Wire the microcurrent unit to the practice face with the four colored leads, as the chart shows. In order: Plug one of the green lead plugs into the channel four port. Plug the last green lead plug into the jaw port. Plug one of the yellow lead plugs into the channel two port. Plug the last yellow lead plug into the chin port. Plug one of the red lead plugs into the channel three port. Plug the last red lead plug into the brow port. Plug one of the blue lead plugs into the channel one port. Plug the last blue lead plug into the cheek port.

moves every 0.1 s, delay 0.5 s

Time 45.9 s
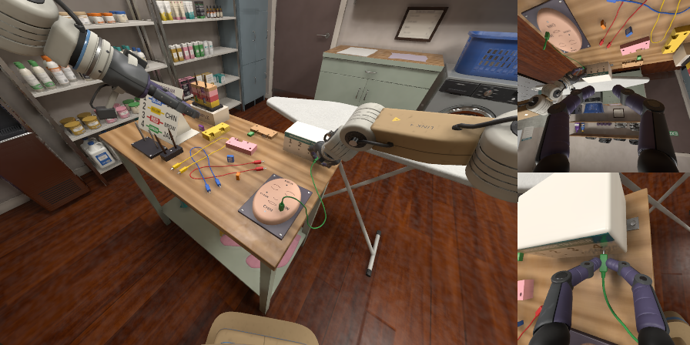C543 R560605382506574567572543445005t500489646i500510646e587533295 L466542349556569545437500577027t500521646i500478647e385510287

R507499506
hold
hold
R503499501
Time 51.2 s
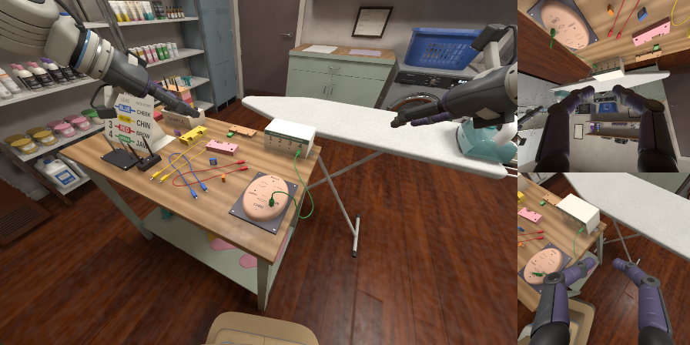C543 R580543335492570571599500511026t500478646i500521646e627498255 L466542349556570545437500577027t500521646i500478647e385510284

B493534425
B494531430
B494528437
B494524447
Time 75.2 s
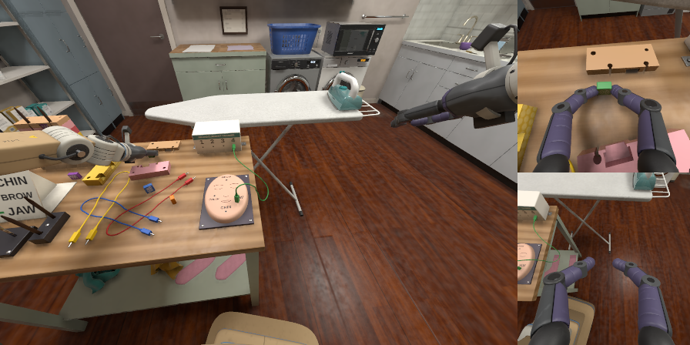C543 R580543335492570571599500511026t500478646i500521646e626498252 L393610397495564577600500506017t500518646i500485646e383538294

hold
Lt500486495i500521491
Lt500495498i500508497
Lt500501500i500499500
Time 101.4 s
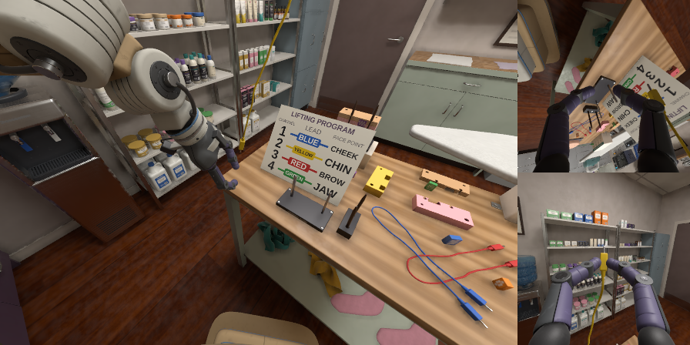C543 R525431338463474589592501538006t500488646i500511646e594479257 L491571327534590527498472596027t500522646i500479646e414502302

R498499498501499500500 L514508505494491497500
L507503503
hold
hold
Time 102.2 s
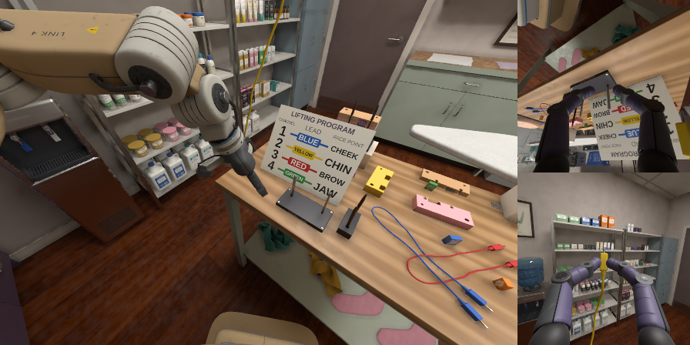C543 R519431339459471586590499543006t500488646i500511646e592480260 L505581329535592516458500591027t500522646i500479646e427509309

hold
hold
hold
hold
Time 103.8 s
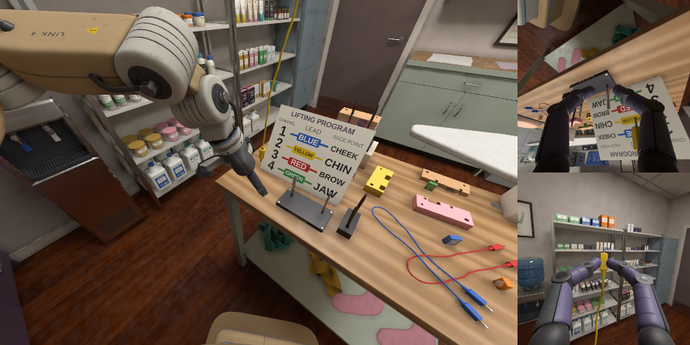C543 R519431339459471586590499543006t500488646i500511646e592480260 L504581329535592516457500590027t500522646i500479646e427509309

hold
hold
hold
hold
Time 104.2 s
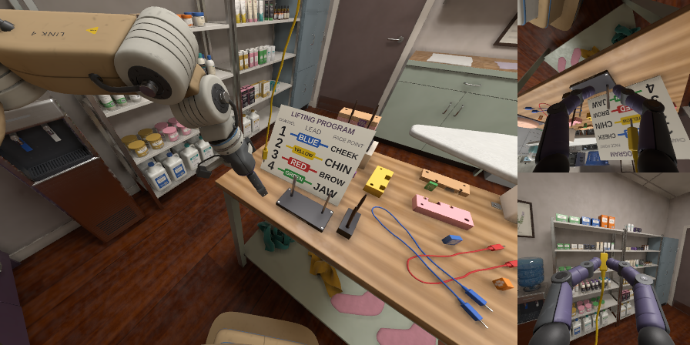C543 R519431339459471586590499543006t500488646i500511646e592480260 L504581329535592516457500590027t500522646i500479646e427509309

hold
hold
hold
hold
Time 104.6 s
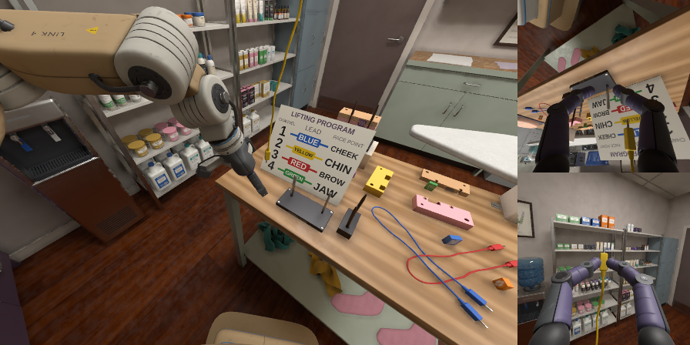C543 R519431339459471586590499543006t500488646i500511646e592480260 L504581329535592516457500590027t500522646i500479646e427509309

hold
hold
hold
hold
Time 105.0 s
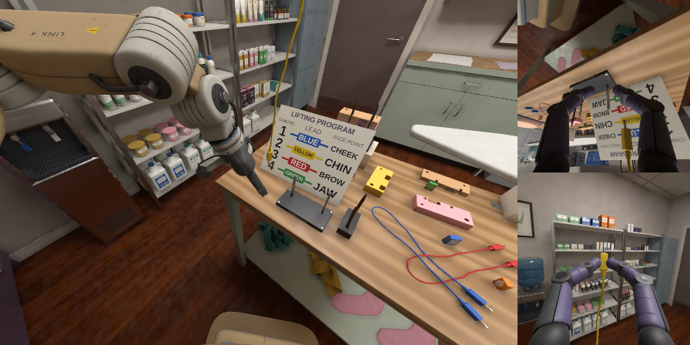C543 R519431339459471586590499543006t500488646i500511646e592480260 L504581329535592516457500590027t500522646i500479646e427509309

hold
hold
hold
hold
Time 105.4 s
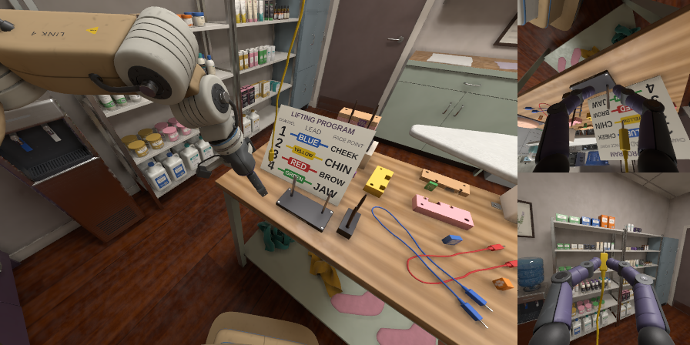C543 R519431339459471586590499543006t500488646i500511646e592480260 L504581329535592516457500590027t500522646i500479646e427509309

hold
hold
hold
hold
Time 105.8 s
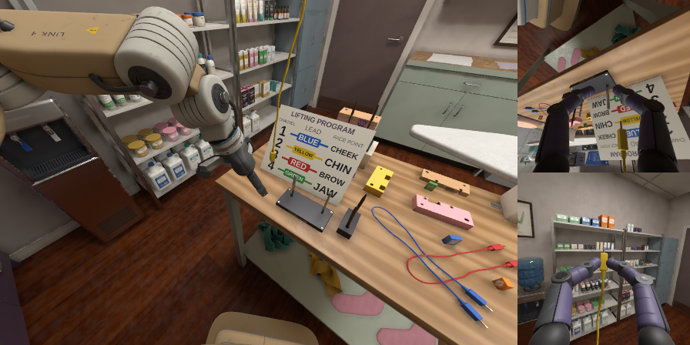C543 R519431339459471586590499543006t500488646i500511646e592480260 L504581329535592516457500590027t500522646i500479646e427509309

hold
hold
hold
hold
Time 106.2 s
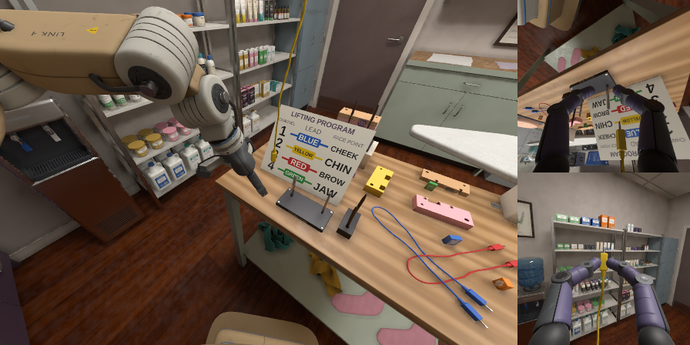C543 R519431339459471586590499543006t500488646i500511646e592480260 L504581329535592516457500590027t500522646i500479646e427509309

hold
hold
hold
hold
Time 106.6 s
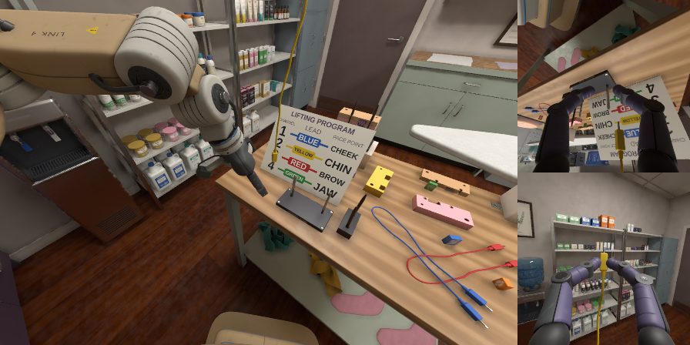C543 R519431339459471586590499543006t500488646i500511646e592480260 L504581329535592516457500590027t500522646i500479646e427509309

hold
hold
L504491503501503500500
L508483508501507500500
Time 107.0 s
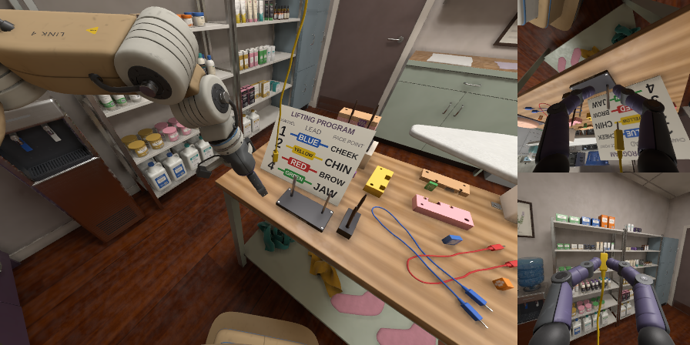C543 R519431339459471586590499543006t500488646i500511646e592480260 L504581329535592516457500590027t500522646i500479646e427509309

L511477512502509501500
L512475514502510501500
L516474514502510500500
L519477513502508500500
L521484509501505500500
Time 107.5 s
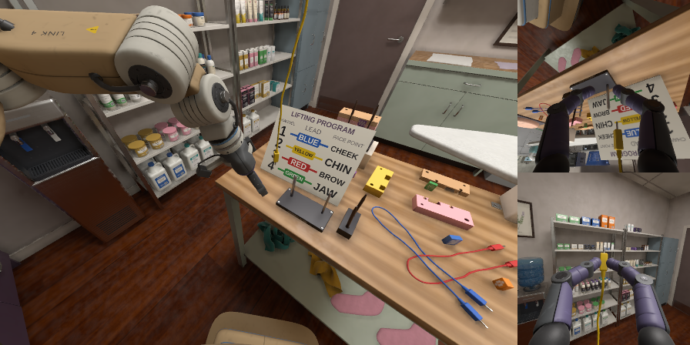C543 R519431339459471586590499543006t500488646i500511646e592480260 L505580329536592516459500591027t500522646i500479646e427509309

L520491505501502500500
L512496502
hold
hold
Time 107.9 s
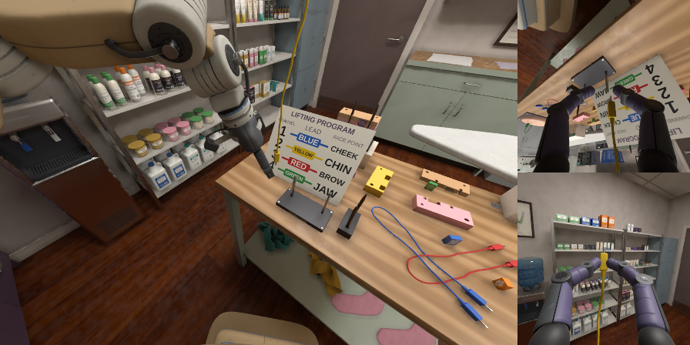C543 R519431339459471586590499543006t500488646i500511646e592480260 L510570335537592513472498596027t500522646i500479646e433504307

hold
hold
hold
hold
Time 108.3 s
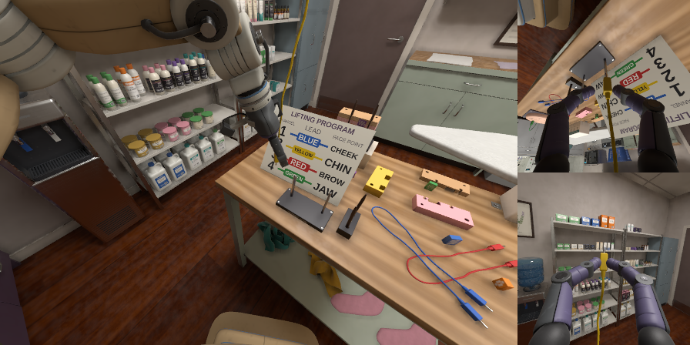C543 R519432339459471586590499543006t500488646i500511646e592480260 L518566338537592512476497597027t500522646i500479646e442502305

L499499499
hold
hold
hold
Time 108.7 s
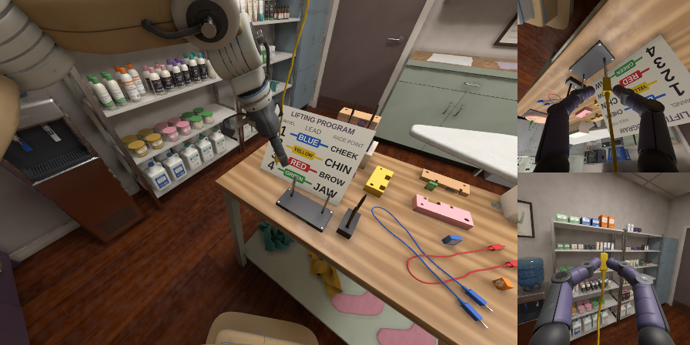C543 R519431339459471586590499543006t500488646i500511646e592480260 L518566338537592513476496597027t500522646i500479646e442502305

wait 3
L498498499
L496498499499501500500t500495500i500504500
hold
Lt500495500i500504500
Lt500495500i500504500
Lt500495500i500504500
L499499499t500495500i500504500
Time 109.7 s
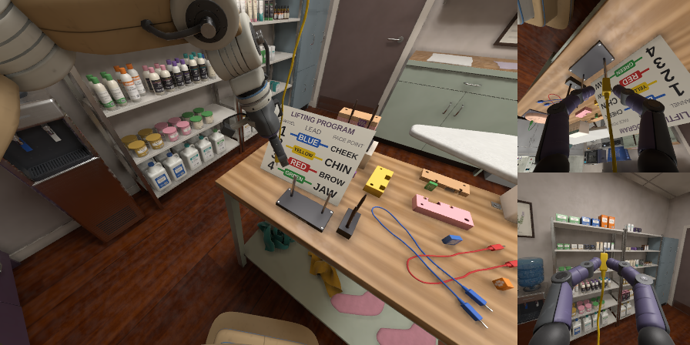C543 R519431339459471586590499543006t500488646i500511646e592480260 L517566338537592513476496597027t500522646i500479646e442502305

Lt500495500i500504500
Lt500495500i500504500
L500499499t500494498i500508497
Lt500484491i500525487
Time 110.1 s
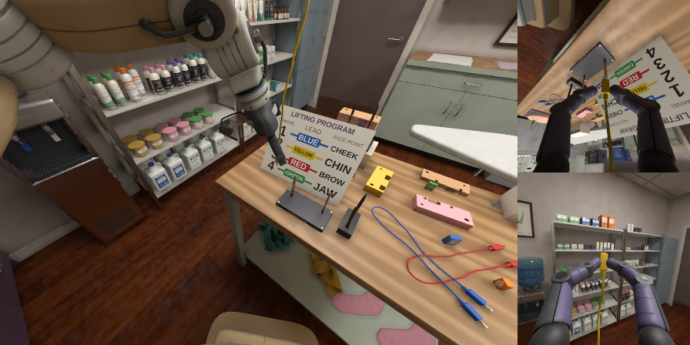C543 R519431339459471586590499543006t500488646i500511646e592480260 L517566338537592511477497597017t500516646i500483646e442502305

Lt500475485i500538476
Lt500474483i500539473
Lt500474484i500540474
hold
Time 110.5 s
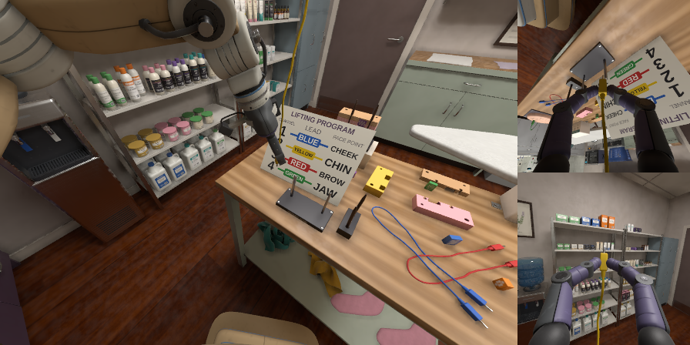C543 R519431339459471586590499543006t500488646i500511646e592480260 L517566339537592511477497597010t500511647i500485647e441502305

hold
Lt500486493i500522489
Lt500500499i500501500
Lt500502500i500498500
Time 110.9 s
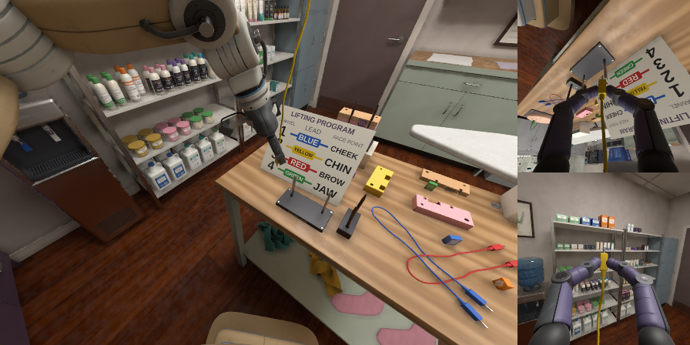C543 R519431339459471586590499543006t500488646i500511646e592480260 L517566339537592511477497597006t500509645i500487646e442502305

Lt500504500i500496500
Lt500510500i500492500
Lt500512500i500491500
Lt500508501i500495501
Li500499500
hold
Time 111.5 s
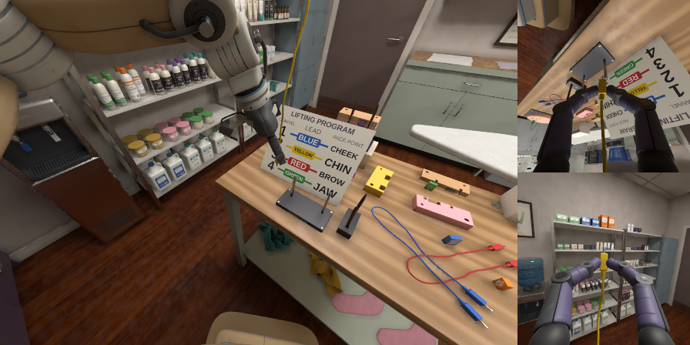C543 R519431339459471586590499543006t500488646i500511646e592480260 L517566339537592511477497597009t500511645i500486646e442502305

Li500501500
hold
hold
L497498497
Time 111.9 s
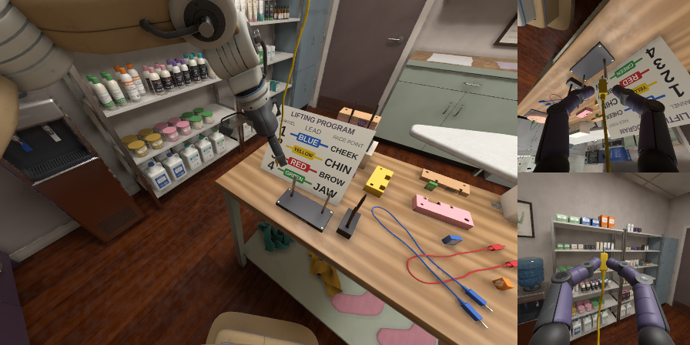C543 R519431339459471586590499543006t500488646i500511646e592480260 L517566339537592511477497597029t500522646i500477647e442502305

L496498495499500499500t500495500i500505500
hold
L498499498t500495500i500505500
Lt500495500i500505500
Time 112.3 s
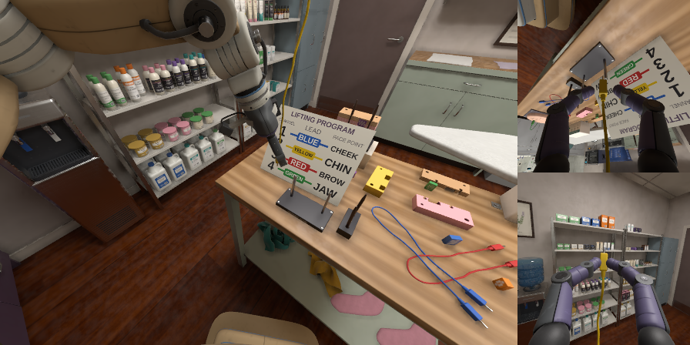C543 R519431339459471586590499543006t500488646i500511646e592480260 L517566339537592511477497597028t500522646i500478647e442502305

Lt500495500i500505500
Lt500495500i500505500
Lt500495500i500505500
Lt500499499i500501499
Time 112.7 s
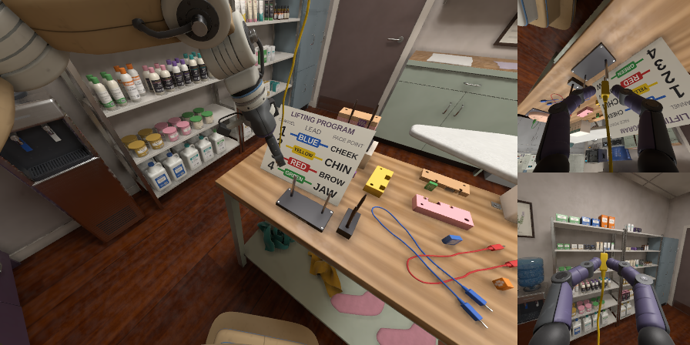C543 R519431339458471586590499543006t500488646i500511646e592480260 L516566338538592511477498597021t500519646i500481647e440502306

Lt500489495i500517492
Lt500479488i500532481
Lt500472483i500540473
Li500538474
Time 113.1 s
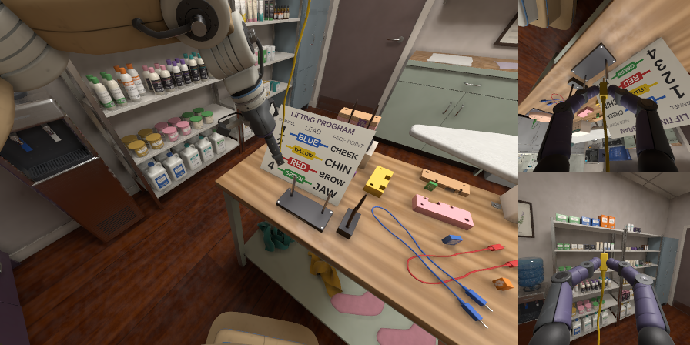C543 R519431339459471586590499543006t500488646i500511646e592480260 L516566338538592510477499597011t500513646i500486647e440502306

hold
Lt500474485
hold
R500500499499501500500
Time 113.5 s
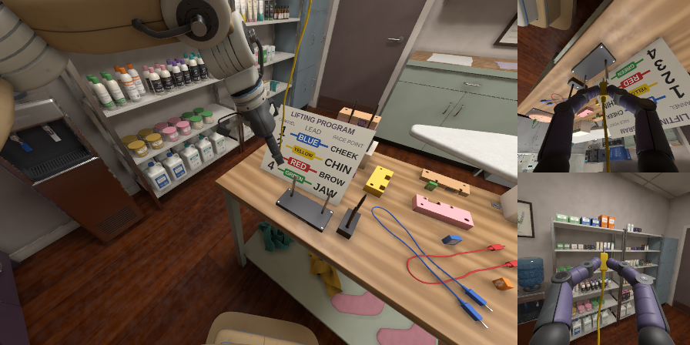C543 R519431339459471586590499543006t500488646i500511646e592480260 L516566338538592510477498597007t500511645i500489646e440502306

R504505500496501499500 L498495499502499499500
R508512500493501498500 L497490499503498497500
R514521501488501497500 L496483499504495495500
R519529503484502496500 L495478499505494493500
R522536504482503495500t500516493i500476487 L493475500506493491500
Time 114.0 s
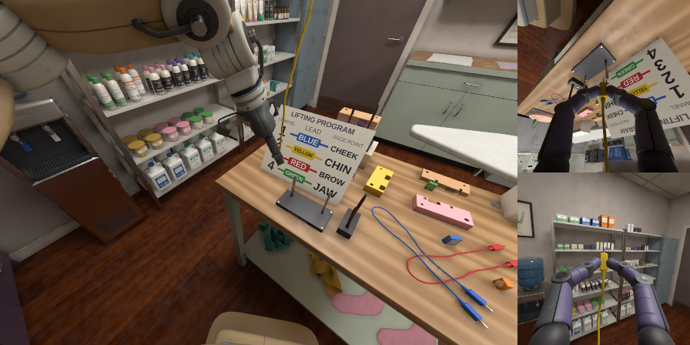C543 R519431339459471586590499543006t500488646i500511646e592480260 L516566338538592510477498597005t500510645i500489646e440502306

R523540504482504495500t500519491i500472484 L492474500506492491500e475494494
R523543504483504495500t500522489i500469481 L490472501506492490500
R524545504483504495500t500524487i500466478 L488471502506492490500
R523547505483504495500t500527485i500463475 L484469504506492489500
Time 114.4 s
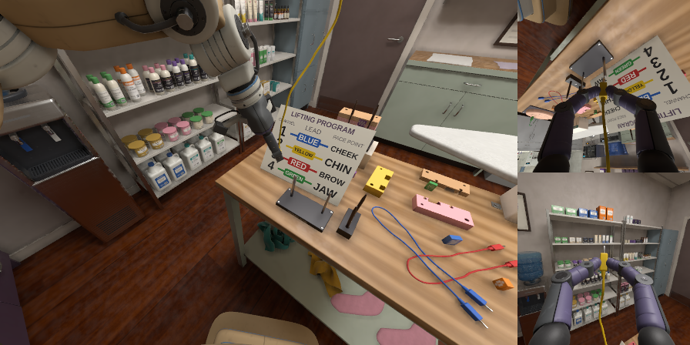C543 R523437340459481589591502542006t500488646i500511646e593480259 L515562338541590515473496596005t500510645i500489646e436502305

R523547505484505495500t500528484i500461473 L480469505505492490500
R522547505485505495500 L476471506504493490500
R522546505486505495500t500527484e507504501 L474472506504493491500
R522546505486505495500e505501498 L473473507503494491500
